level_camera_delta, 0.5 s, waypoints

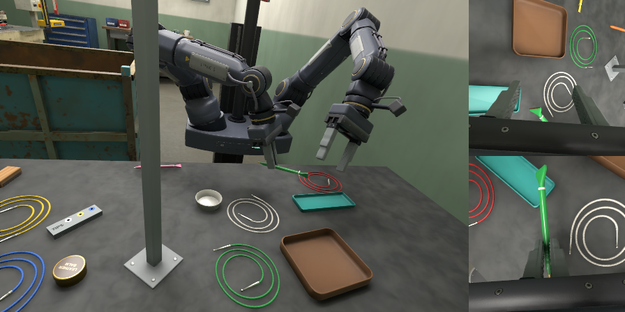R 147 322 586, 36 93 -11, -49 9 -87, 8. L 263 250 499, -31 85 -43, -85 -45 -27, 70. Camera 428, 6 47 88, 99 -13 0

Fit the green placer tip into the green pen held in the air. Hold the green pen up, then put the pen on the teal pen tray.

R598514485493441506492 L618482501502491481500
